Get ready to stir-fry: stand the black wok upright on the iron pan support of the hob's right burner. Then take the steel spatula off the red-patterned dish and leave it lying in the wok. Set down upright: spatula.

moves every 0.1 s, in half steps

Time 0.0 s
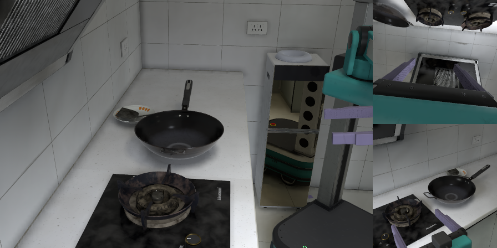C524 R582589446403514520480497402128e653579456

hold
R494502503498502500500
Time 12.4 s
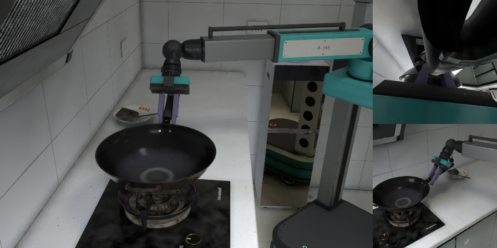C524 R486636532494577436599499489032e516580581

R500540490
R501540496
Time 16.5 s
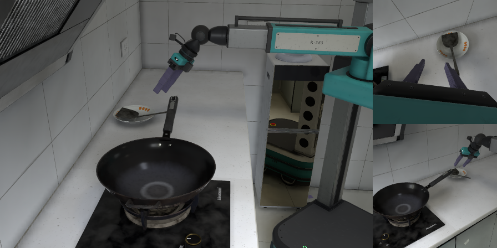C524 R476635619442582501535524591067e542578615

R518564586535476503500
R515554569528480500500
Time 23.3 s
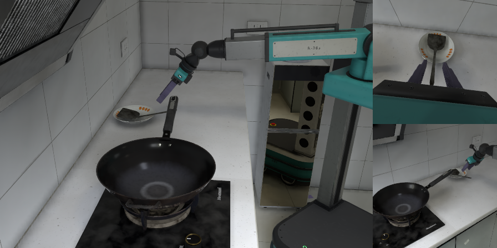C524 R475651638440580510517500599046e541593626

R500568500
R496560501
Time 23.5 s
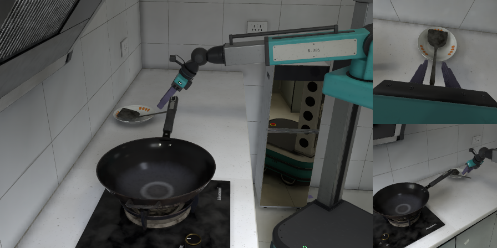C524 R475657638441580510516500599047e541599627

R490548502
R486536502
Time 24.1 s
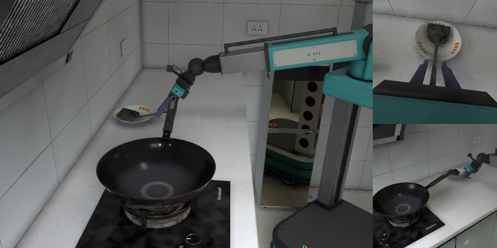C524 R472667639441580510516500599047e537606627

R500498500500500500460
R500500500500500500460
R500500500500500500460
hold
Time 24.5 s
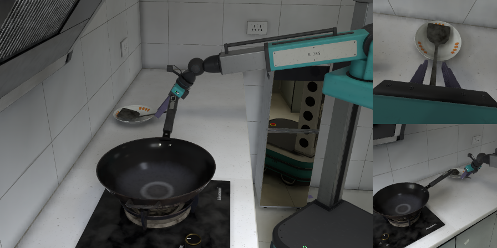C524 R472667639441580510516500599047e537606627

hold
R500500500500500498475
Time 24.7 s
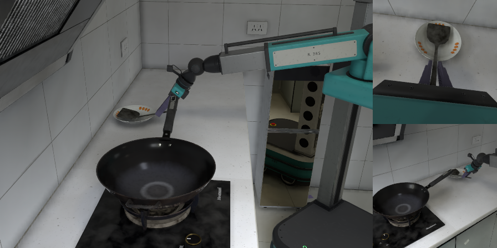C524 R472667639441580510516500599019e537606627

hold
hold
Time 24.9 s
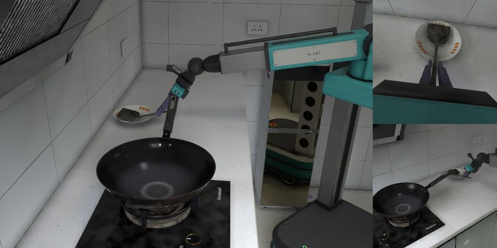C524 R472667639441580510516500599019e537606627

hold
hold
R500500500500500500500
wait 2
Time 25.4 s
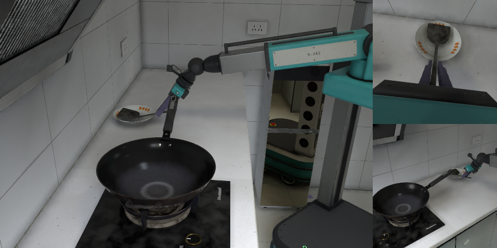C524 R472667639441580510516500599019e537606627

R500492500
R500480500
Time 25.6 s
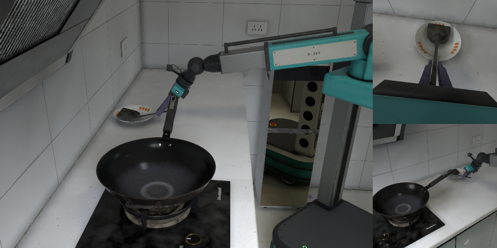C524 R472666639441580510516500599019e537606627

R500460500
R504442499
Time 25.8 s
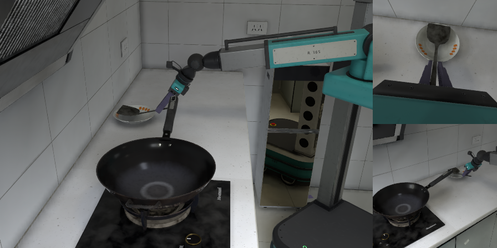C524 R472663639442581510516500599019e537603627

R510422498
R518412497
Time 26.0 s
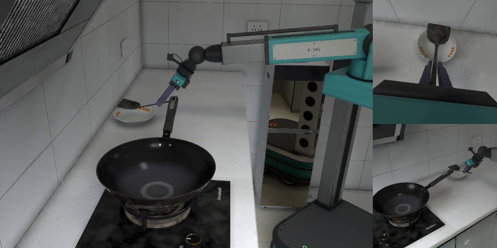C524 R473653638441580510516500599019e538596627

R520418497
R516434498
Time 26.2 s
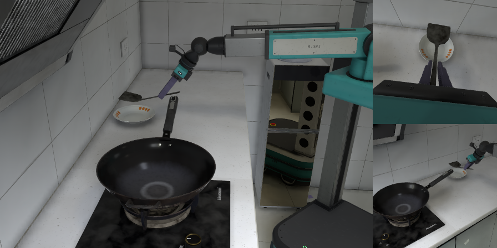C524 R476645638441580510516500599019e541588627

R510454500
R506472501
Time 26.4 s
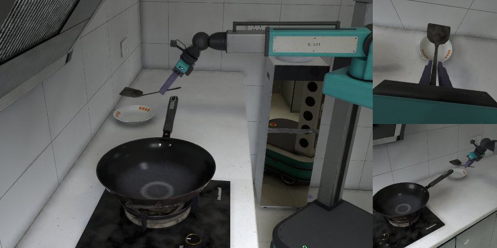C524 R477641638441580510516500599019e542584627

R504486499
hold
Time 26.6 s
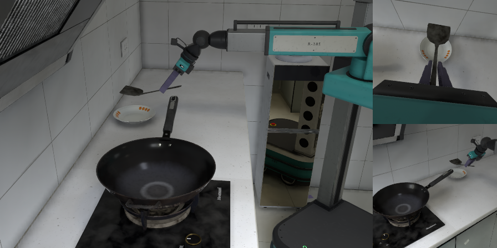C524 R477640638441580510516500599019e543583627

hold
hold
R501494492500498502500
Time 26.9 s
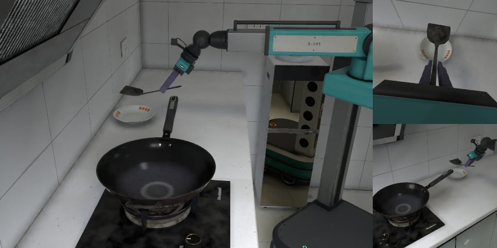C524 R477640638441580510516500599019e543583627

R503488481500496502500
R506476463500494500500
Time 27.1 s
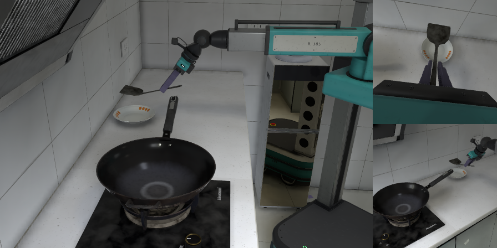C524 R478638635441580509515500599019e543582626

R509466444500492500500
R514454421500490500500
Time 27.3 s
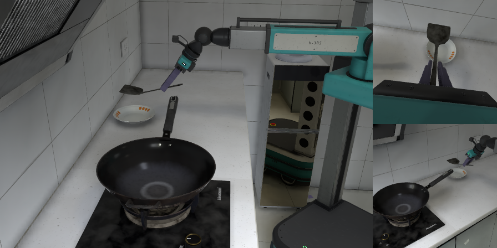C524 R478635631441580508512500599019e544579622

R517446404500486500500
R520438392500484500500
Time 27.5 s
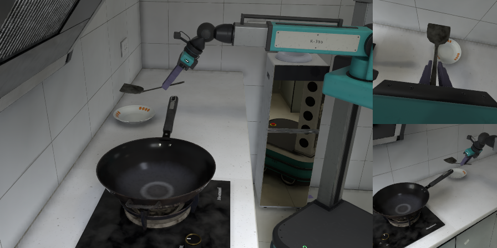C524 R481628618441581504506499600019e546574615

R522436383500482498500
R524440379500482498500
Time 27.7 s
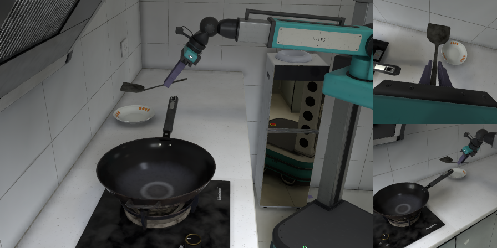C524 R483622606442581501500499600019e549568607

R523450375500482498500
R522460371500482500500
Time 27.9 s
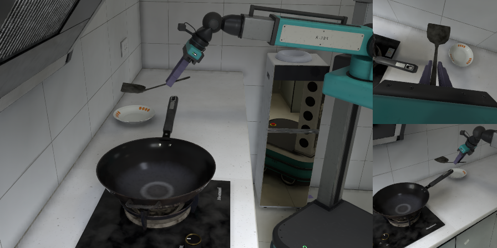C524 R486617593443582497494499600019e550563598

R522466369500480500500
R526476366500480498500
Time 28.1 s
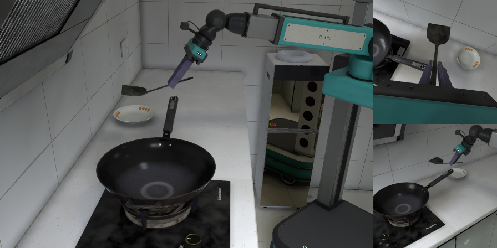C524 R488614582443582495488498599019e552560589

R525484364500480498500
R525492364500480498500
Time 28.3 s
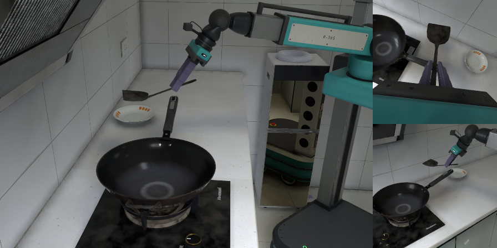C524 R492612564445583490480498598019e554558579

R525498364500480498500
R525502364500480498500
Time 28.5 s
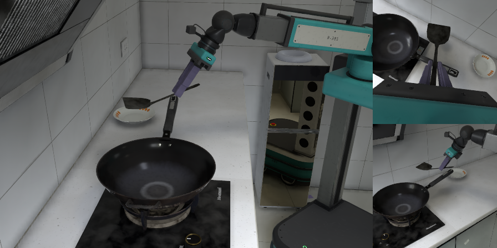C524 R494612550446583487473498596019e555558569

R525504364498480498500
R527504364498480498500
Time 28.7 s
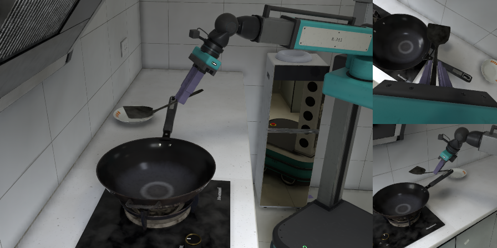C524 R496613539448584484468498595019e556558559

R528504366500480498500
R528504366500480498500
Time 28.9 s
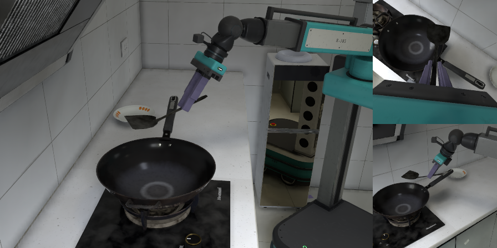C524 R500613522450584480459498591019e557558549

R526508368500480498500
R525526387503482493500
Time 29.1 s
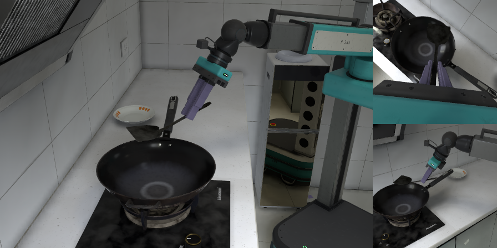C524 R503615508453585477453498588019e558558539

R523548411506486487500
R516570449509492480500
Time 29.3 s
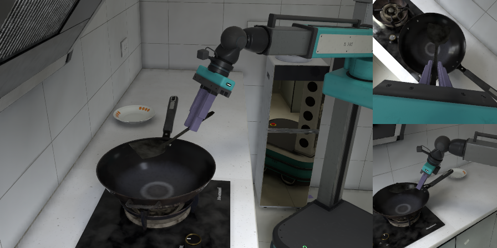C524 R506621500459588478449498586019e556561530

R513586480511496478500
R510584498511498478500
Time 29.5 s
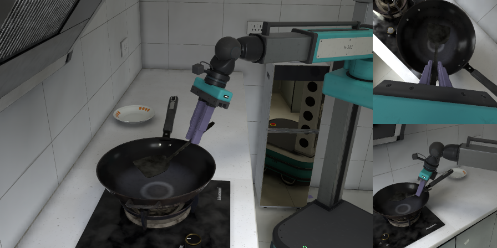C524 R506628499465592480448499586019e552566526

R509576503509500482500
R502560502506500489500
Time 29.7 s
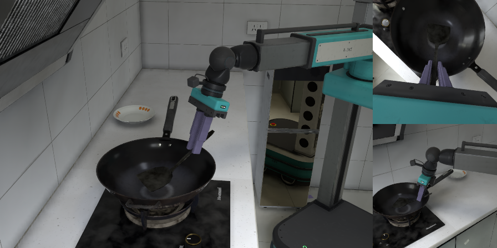C524 R507638499473595484448499586019e548571524

R500548500503500493500
R498534500502500498500
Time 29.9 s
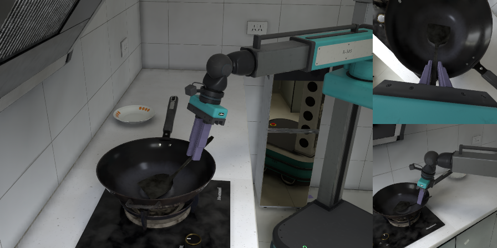C524 R507642499475596485448499585019e546575523

R498524498
R498510498
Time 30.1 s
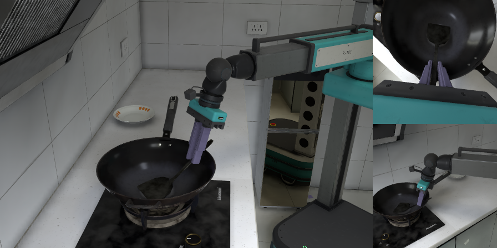C524 R507645499475596486448499585019e546577522

hold
R500500502
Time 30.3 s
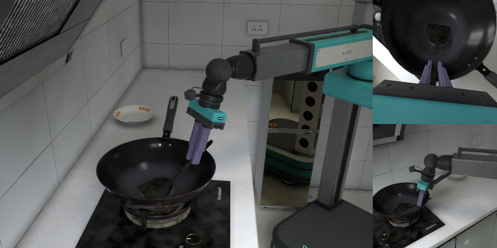C524 R507645499474596486448499585019e546578522

hold
hold
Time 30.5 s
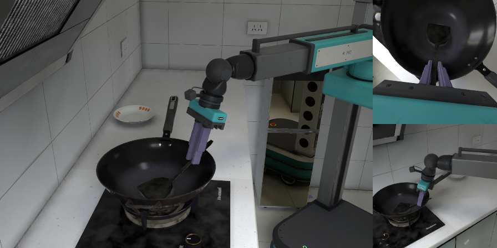C524 R507645499474596485448499585019e546578522

R500500500500500498527
hold
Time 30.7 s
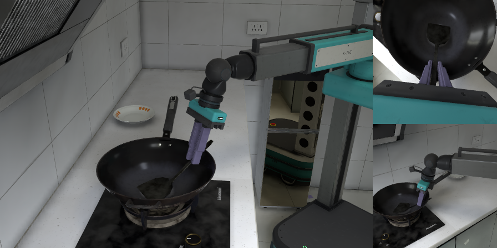C524 R507645499475596485448499585019e546578522

hold
hold
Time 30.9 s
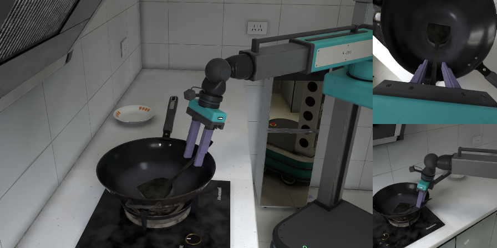C524 R507645499475596485448500585046e546578523

hold
hold
R500496500
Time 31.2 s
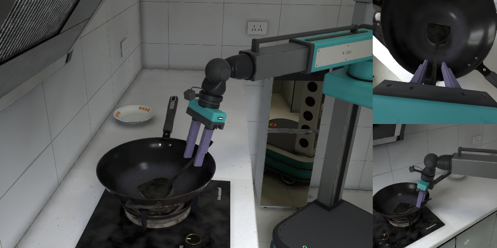C524 R507645499475596485448500585046e546578522

R502488502
R507474503
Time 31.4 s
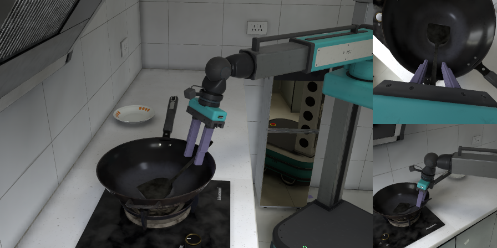C524 R507643499475596485448500585046e546577523

R511458506500500502500
R513438508499500504509
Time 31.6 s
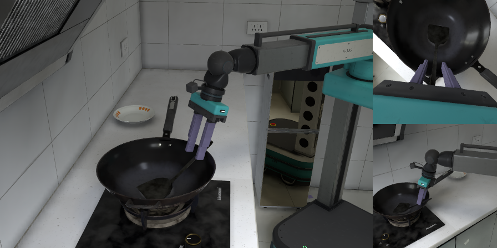C524 R509638500474595485448499585046e547573523

R516418510495500509500
R515406508490500516523
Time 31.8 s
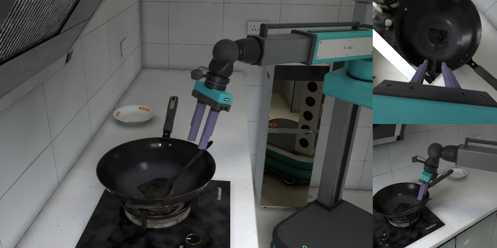C524 R510629501471594483448499585047e551567525

R513402508487500522500
R511410506487500522521
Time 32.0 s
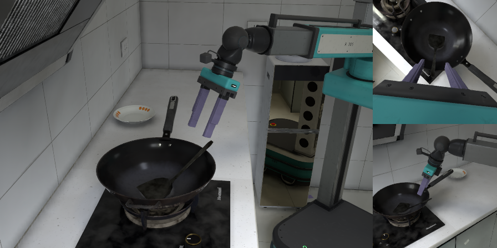C524 R512619502463590478448499585077e557560529

R509424505489500520500
R504446501492500515503
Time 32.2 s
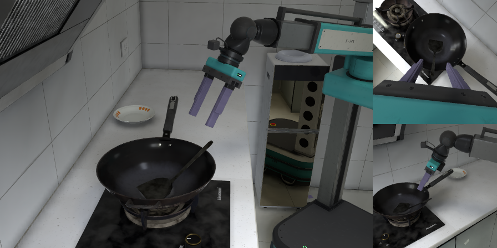C524 R513611502457587475448499586080e562556532

R502466502496500511500
R500480500
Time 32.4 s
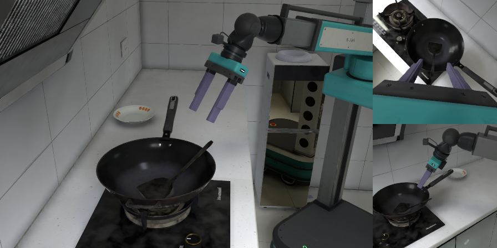C524 R513609502455585474448498586080e565554533

hold
hold
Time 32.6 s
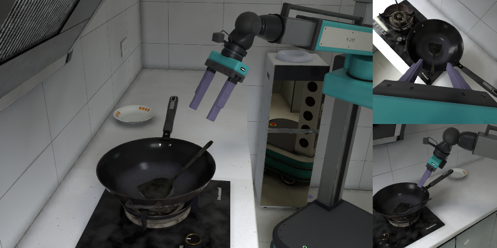C524 R513608502454585474448498586080e566553533

hold
hold
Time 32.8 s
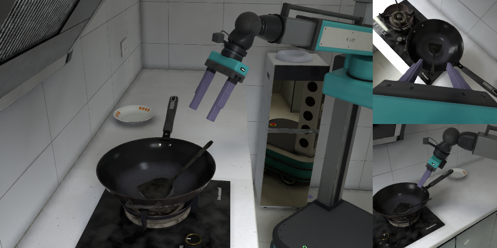C524 R513608502454585474448498586080e566553533

hold
hold
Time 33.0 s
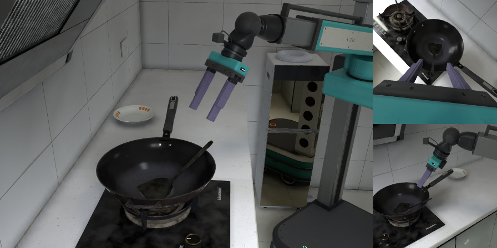C524 R513608502454585474448498586080e566553533

hold
hold
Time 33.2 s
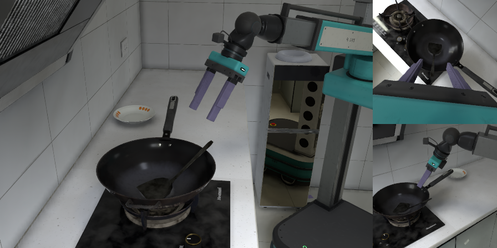C524 R513608502454585474448498586080e566553533

done
